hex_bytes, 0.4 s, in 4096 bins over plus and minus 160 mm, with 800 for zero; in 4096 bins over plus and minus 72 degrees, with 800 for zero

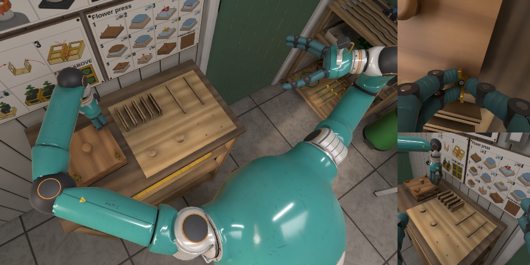R 303 502 472, -92 34 20, 15 -15 98, 126, tips 0 -75 146, 12 74 147, -12 74 147. L -280 807 416, 3 100 -1, -71 3 70, 5, tips 0 11 145, 12 -12 147, -12 -10 145. Base. Camera 892, 9 89 44, 99 -10 0

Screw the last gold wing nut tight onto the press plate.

8008008008008008000008008008008008008008008008007DF7F67FE806829C9AFFF8008008008008177EB800800800800800800
